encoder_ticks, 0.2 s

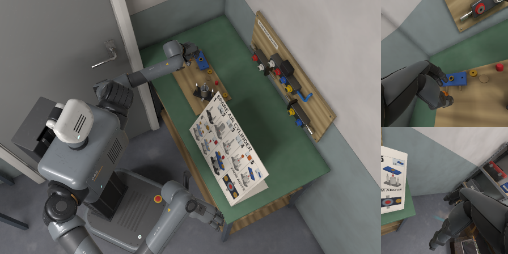R joints 71 47 -59 112 -130 90 -105, 505 1 296, 0 0 -100, 100 0 0, 96, tips 17 -13 122, 29 106 124, 6 107 125, -18 107 121. L joints -38 18 47 106 19 -60 35, 118 717 91, 1 1 -100, -23 -97 -1, 37, tips 17 -20 124, 26 -74 125, 6 -74 125, -13 -41 66. Torso joints 729. Camera 621 -265 1745, -20 35 -91, 91 41 -4
2860,2580,1378,3321,571,3068,848,96,17,-13,122,29,106,124,6,107,125,-18,107,121,1621,2251,2587,3248,2267,1368,2446,37,17,-20,124,26,-74,125,6,-74,125,-13,-41,66,729

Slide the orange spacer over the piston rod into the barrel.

2860,2579,1378,3320,571,3068,848,96,17,-13,122,29,106,124,6,107,125,-18,107,121,1713,2237,2605,3182,2104,1278,2624,38,17,-20,124,26,-74,125,6,-73,125,-13,-41,66,729
